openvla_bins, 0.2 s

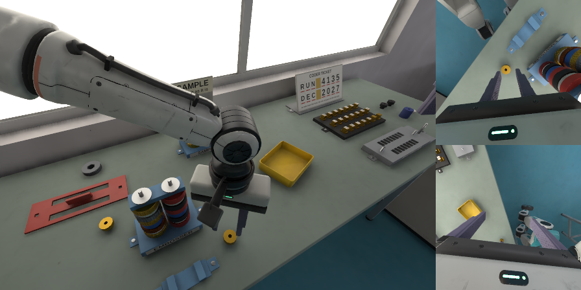R 346 -15 254, 0 75 66, 5 66 -75, 128. L 21 180 422, 0 75 67, -98 -15 16, 42. Base. Head -4 41. Camera 1328, 0 -75 -66

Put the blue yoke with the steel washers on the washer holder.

128 128 128 128 128 128 255 113 95 104 127 157 153 88 128 128 128 128 128
